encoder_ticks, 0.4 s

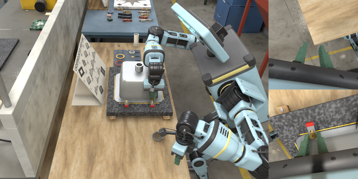R joints 131 11 -96 103 -83 88 1, 433 7 104, 1 -6 -100, 100 0 1, 19. L joints 148 92 -95 116 98 -108 -6, 371 486 190, 0 0 -100, -53 -85 0, 31. Torso joints 319. Base. Camera 608 1119 1076, -5 -77 -63, -100 4 3
3543,2176,961,3221,1103,3046,2061,19,3728,3095,970,3372,3168,818,1979,31,319,0,0,2048

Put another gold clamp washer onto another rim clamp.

3538,2178,956,3231,1096,3041,2069,0,3729,3095,970,3372,3168,818,1979,31,319,0,0,2048
